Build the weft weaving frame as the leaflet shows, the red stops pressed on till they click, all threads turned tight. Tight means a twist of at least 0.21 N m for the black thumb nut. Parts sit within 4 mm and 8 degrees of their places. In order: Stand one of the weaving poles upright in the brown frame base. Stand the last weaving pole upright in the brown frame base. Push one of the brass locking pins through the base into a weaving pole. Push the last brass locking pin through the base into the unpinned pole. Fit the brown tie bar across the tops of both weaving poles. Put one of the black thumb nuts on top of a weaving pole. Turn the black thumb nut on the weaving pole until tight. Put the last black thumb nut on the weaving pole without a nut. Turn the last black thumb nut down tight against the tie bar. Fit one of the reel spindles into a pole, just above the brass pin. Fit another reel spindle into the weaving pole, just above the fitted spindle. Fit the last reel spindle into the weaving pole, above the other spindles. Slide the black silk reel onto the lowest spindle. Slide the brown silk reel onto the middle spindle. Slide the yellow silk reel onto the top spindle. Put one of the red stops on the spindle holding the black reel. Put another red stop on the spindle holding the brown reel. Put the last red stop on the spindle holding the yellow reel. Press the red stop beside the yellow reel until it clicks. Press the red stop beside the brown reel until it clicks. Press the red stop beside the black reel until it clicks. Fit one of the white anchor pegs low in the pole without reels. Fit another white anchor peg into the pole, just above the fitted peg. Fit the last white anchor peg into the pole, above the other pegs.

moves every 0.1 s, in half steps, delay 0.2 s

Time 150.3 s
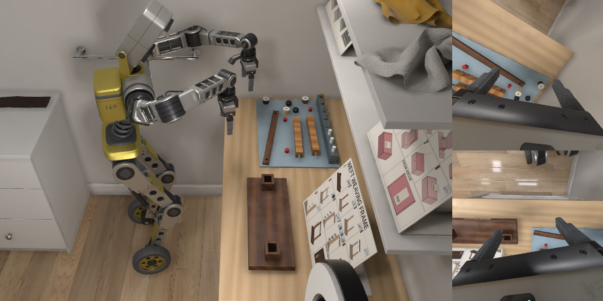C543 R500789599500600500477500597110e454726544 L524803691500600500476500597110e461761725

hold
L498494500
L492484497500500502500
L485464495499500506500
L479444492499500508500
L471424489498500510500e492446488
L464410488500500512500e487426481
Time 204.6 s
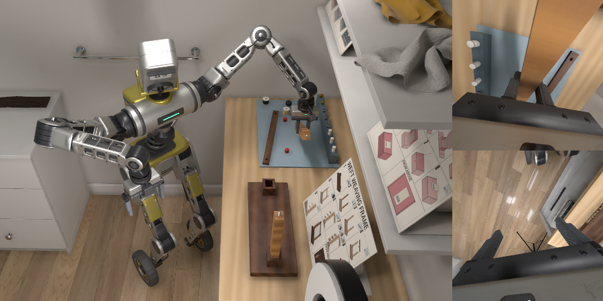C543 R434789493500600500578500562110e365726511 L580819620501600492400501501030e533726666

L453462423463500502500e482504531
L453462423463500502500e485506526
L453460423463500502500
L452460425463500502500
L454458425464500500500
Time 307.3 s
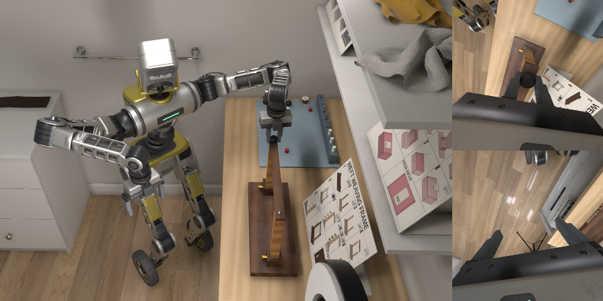C543 R434789493500600500578500562110e365726512 L545781565500600500599500516029e553749633

L500500498500392500500e495484503
L498498498498392500500
L498498500498392500500
L500500500498394500500
L500500500498394502500
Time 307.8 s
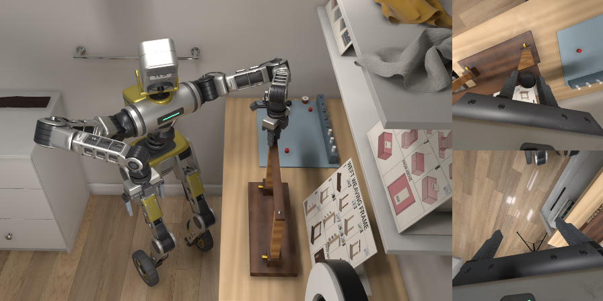C543 R434789493500600500578500562110e365726512 L545781565501600500547499588040e552747633

L500500500500392502500e497488506
L500500500500392500500
L500498500500394500500
L500500500498394500500
L500500500498394500500e495486507
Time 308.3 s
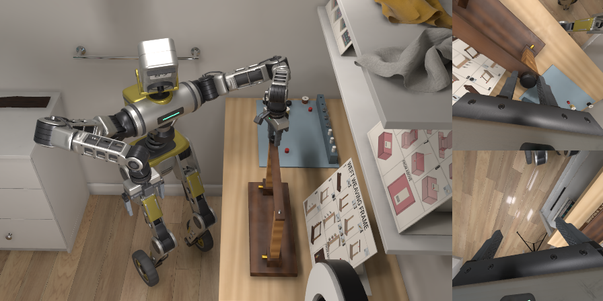C543 R434789493500600500578500562110e365725512 L545781565501600500449500586040e551744634

L500500500498392500500
L500500500500392500500
L500500500500394502500
L500500500498394500500e495488507
L500500500498392500500
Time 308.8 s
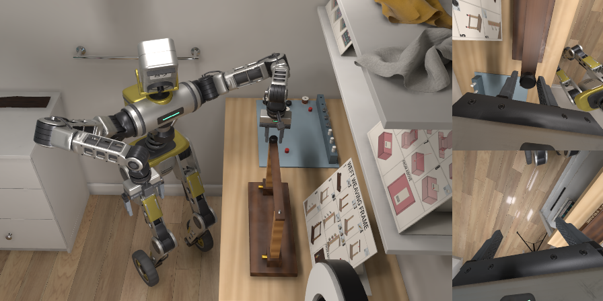C543 R434789493500600500578500562110e365725512 L545781565500600500400500492040e550742635

L500500500500394500500
L500500500500394502500e493486503
L500500500498392500500
L500500500498392500500
L500500500500394500500
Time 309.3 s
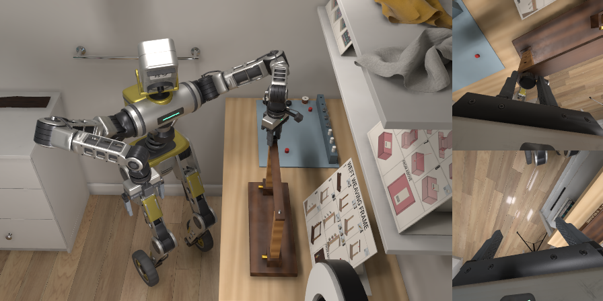C543 R434789493500600500578500562110e365726512 L545781565500600499455500411040e549738636

L500500500500394500500e492482501
L500500500500394500500
L500500500498394502500
L500500500498392502500
L500500500500400500500e489482502
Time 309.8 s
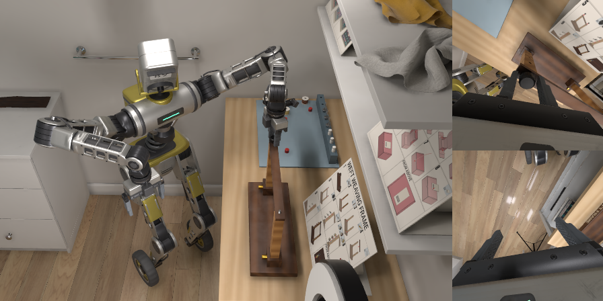C543 R434789493500600500578500562110e365725512 L545781565501600500553499415040e547734637

L500500500500438500500
hold
hold
hold
L500500500500544500460
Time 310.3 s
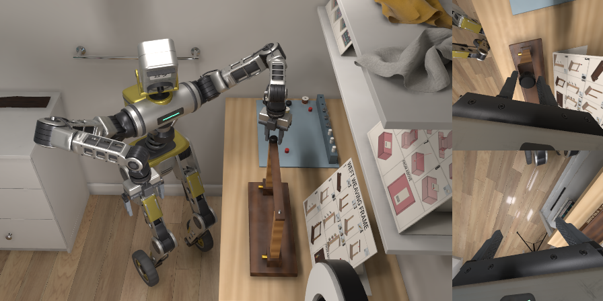C543 R434789493500600500578500562110e365726512 L545781565501600499591499458040e546732637

L500500500502588500500
L500500500502604498500
L500500500500604498500
L500500500500604500500e506510499
L502500500502604500500
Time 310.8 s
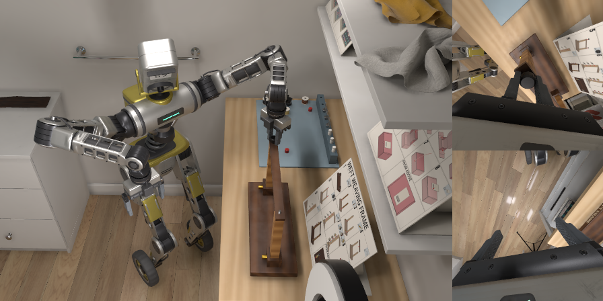C543 R434789493500600500578500562110e365726512 L545781565501600499549499413029e548736637

L500500500502604498500
L500500500500604498500
L500500500500604498500e502508498
L500500500502604498500
L500500500502604498500
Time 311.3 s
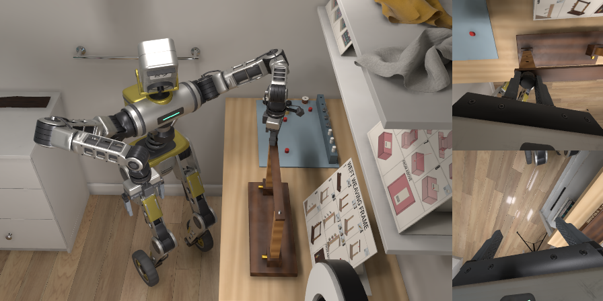C543 R434789493500600500578500562110e365726512 L545781565500600499454499411029e549739636

L502500502502606498500
L502500502502606498500e504508499
L502500500502604498500
L502500500500604498500
L502500500500604498500
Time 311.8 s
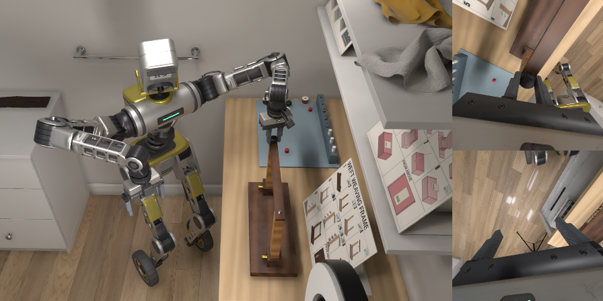C543 R434789493500600500578500562110e365725512 L545781565500600500400500491029e550742635

L500500500500604498500e501504496
L500500500501604496500
L500502500501604496500
L502500500500604498500
L502500500500604498500e502506498
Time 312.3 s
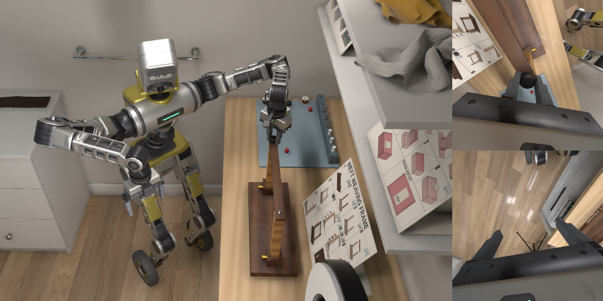C543 R434789493500600500578500562110e365726512 L545781565500600500438500579029e551745634

L502502500500604498500
L500502500500604498500
L500502500500598498500
L502500500500562498500
hold
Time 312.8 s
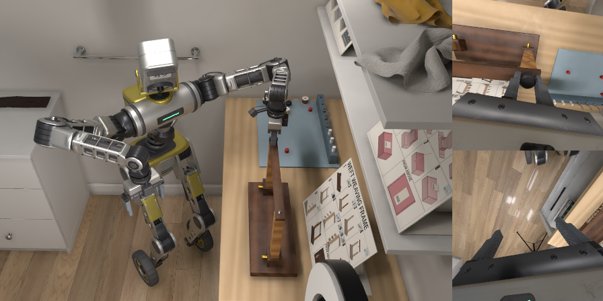C543 R434789493500600500578500562110e365726512 L545781565501600500531500595029e552748634

hold
L500500500
L500500500502504500500
L500500500502516498500e498494500
L500500500500530498500
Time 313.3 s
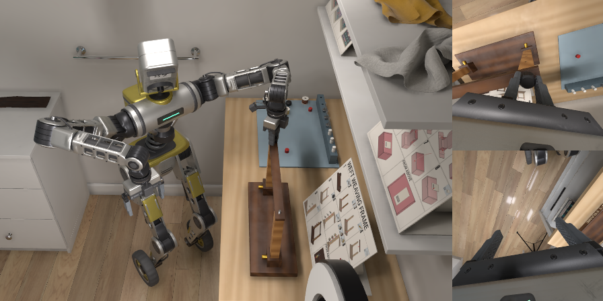C543 R434789493500600500578500562110e365726512 L545781565501600500548500588029e552748634

L500500500502536498500
L502500500502538500500
L502502500500538500500
L500500500500536500500
L500500502502524498500
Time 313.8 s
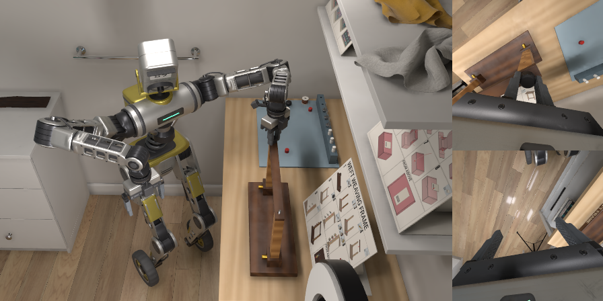C543 R434789493500600500578500562110e365726512 L545781565501600500570500571029e552748633

hold
hold
L500500500500516500500
L500500500500532500500
L500500502500538500500
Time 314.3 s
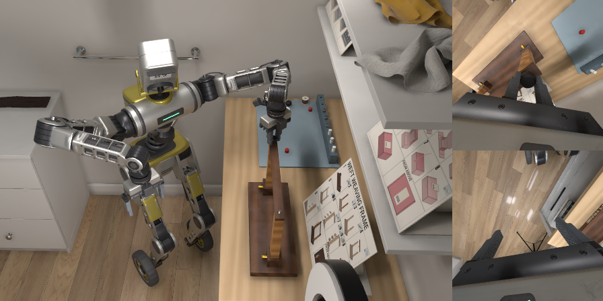C543 R434789493500600500578500562110e365726512 L545781565501600500582499557029e553749633

L500500502502540500500
L500500502502540498500e500498500
L500500502502538498500
L500500502502524498500
hold
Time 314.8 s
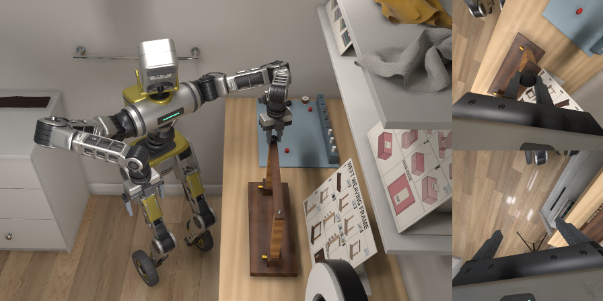C543 R434789493500600500578500562110e365725512 L545781565501600499596499527030e553749633

hold
L502500502500468500511
L502500502500434500500
L502500500500420500500e497490504
L500500498500418500500
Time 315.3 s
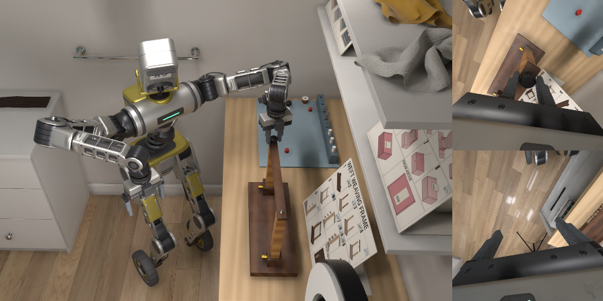C543 R434789493500600500578500562110e365725512 L545781565501600500588499547040e553749633

L498500500498418500500
L498500500498418500500
L500500500500418500500
L500500500500424500500e496488501
L500500500500454500500
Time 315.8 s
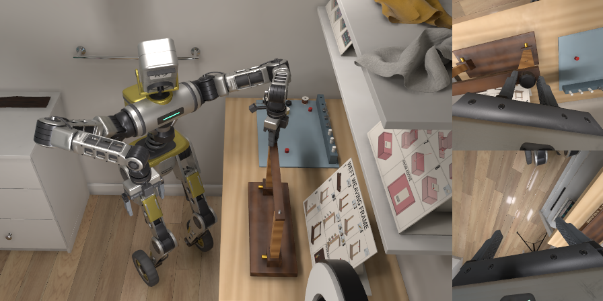C543 R434789493500600500578500562110e365725512 L545781565501600500529500596040e552747633

L500500500500484500500
hold
hold
L500500500500516500460
L500500500500532500500
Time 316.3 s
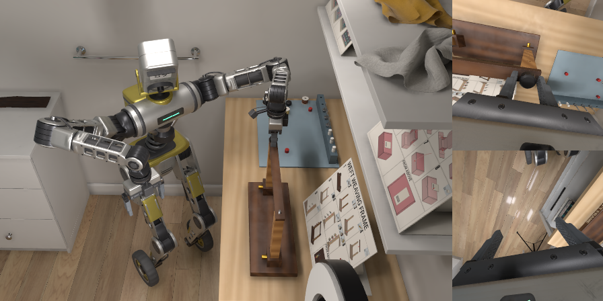C543 R434789493500600500578500562110e365726512 L545781565501600500508499600040e552746634

L500500500500538500500
L500500500500538500500
L500500500500538500500
L498500502500536500500
L498500502502524500500
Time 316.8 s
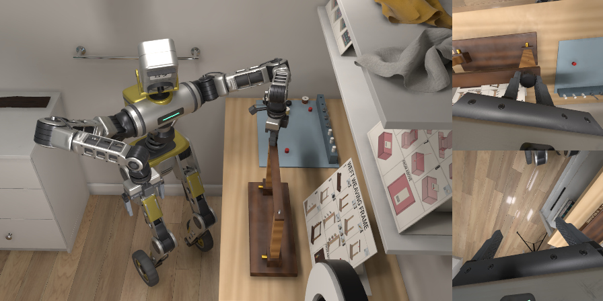C543 R434789493500600500578500562110e365726512 L545781565501600500538500592029e552747634

hold
hold
L500500500500504500521
hold
hold
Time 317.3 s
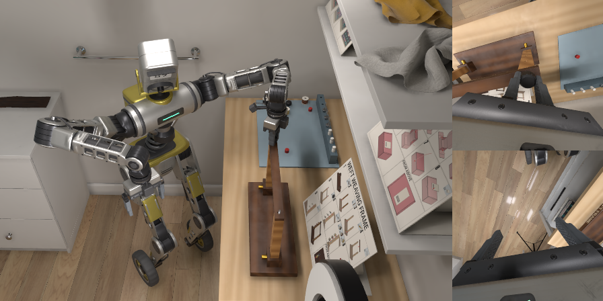C543 R434789493500600500578500562110e365726512 L545781565501600500547500588037e552748633

hold
L500498500
L500492500
L500484500
L500470502e492474501
L501460504500498500500e489464506
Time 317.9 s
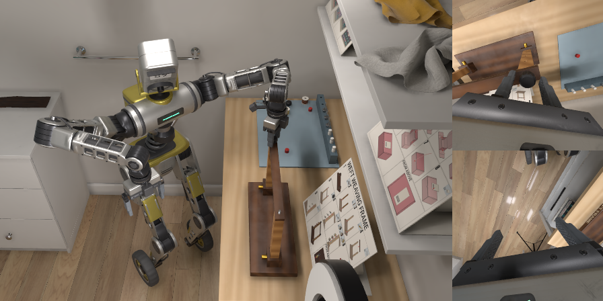C543 R434789493500600500578500562110e365726512 L545781565501600500548500588050e552748633

L509462516496492499500e493478519
L517474531494486499500
L528494552490480500500
L537514567486474500500
L543526577484468499500
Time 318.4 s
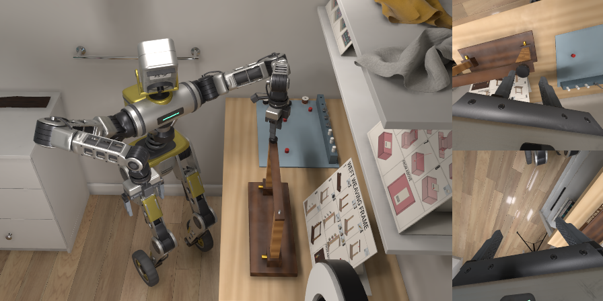C543 R434789493500600500578500562110e365725512 L547772570501600497541502591050e551744641

L545530581484466499500
L544532583484466497500
L546534583486466498500
L546534583488466500500
L544534585487466502500
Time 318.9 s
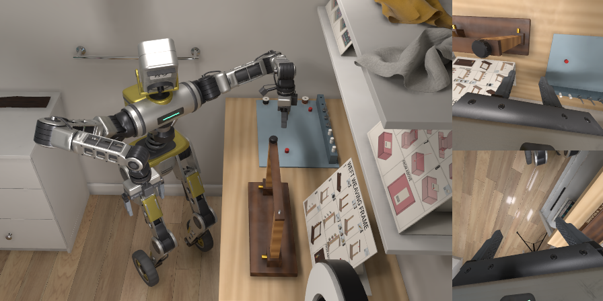C543 R434789493500600500578500562110e365726512 L558778590506598483515516598050e548756663

L541538588491464505500
L541540590495464507500
L541542592496464510500
L540542594498464510500e456544541
L538542594498464510500e460536534
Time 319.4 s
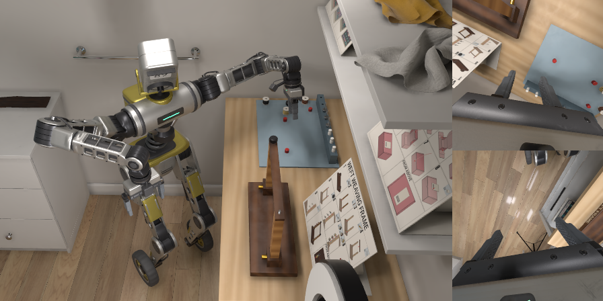C543 R434789493500600500578500562110e365725512 L571790617510597476478526594050e534774686

L539542592498464510500e460524532
L539542592498464510500e460508532
L539542592498464510500e465502526
L534542593500464510500
L528544594501464508500
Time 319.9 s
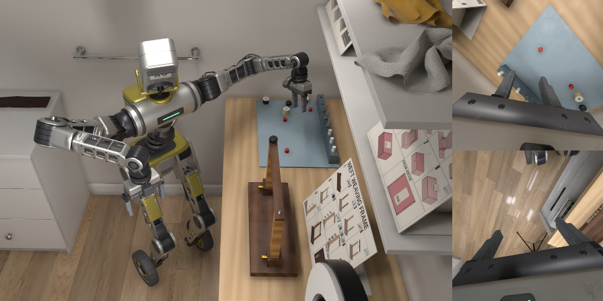C543 R434789493500600500578500562110e365726512 L581802643508597476445524580050e523779695

L518546596503464507500
L509546599505466507500e471512515
L499546601509466508500e469512515
L493546600511466508500e469508515
L490546602511466508500e471506513
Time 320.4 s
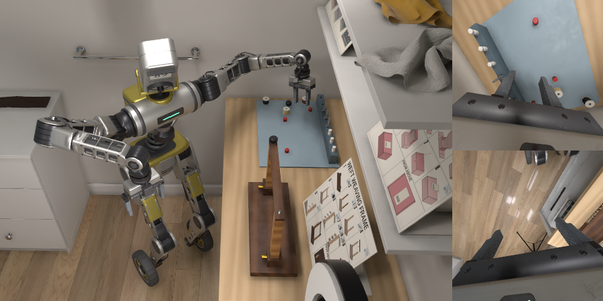C543 R434789493500600500578500562110e365725512 L586813667508598480421518559050e516781698

L490546602509466506500e474504512
L488548602509466506500e480502509
L488548602511466508500e489500504
L491548598511468508500e496498501
L492550594509470506500e504502499
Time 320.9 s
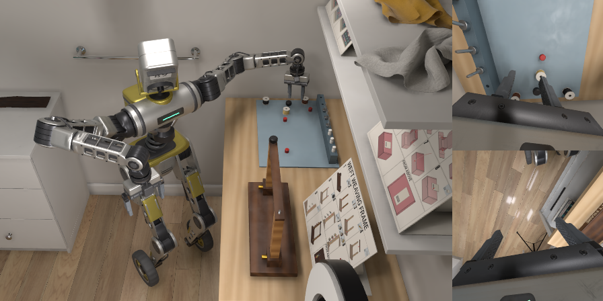C543 R434789493500600500578500562110e365725512 L583827698505600492404507528050e509783702

L492548580509474506500e507504495
L494546560507480505500e512508492
L496536534504488503500e505504495
L500524514e503506496
L499512504e500506498
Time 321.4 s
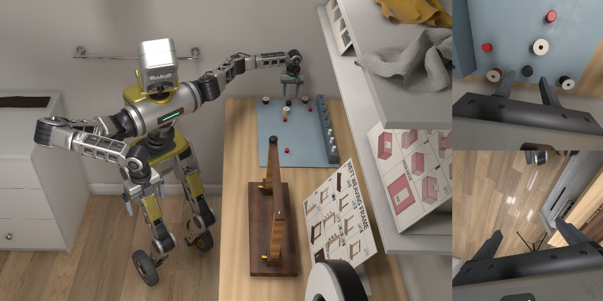C543 R434789493500600500578500562110e365726512 L580841720499600499400499505050e511784700

Le498500500
L500500500
hold
hold
hold
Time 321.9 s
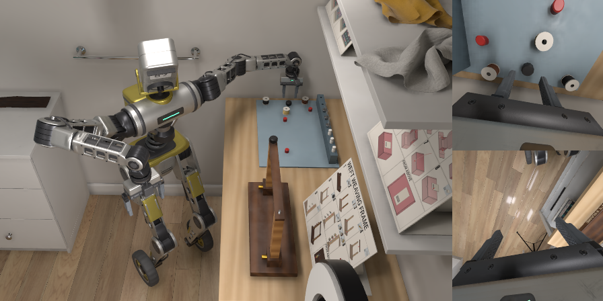C543 R434789493500600500578500562110e365725512 L580843721500600500400500504050e511784700

hold
L500506500
L500514500
L500524498500498500500
L500534498
L500540498
L500538498500500498500
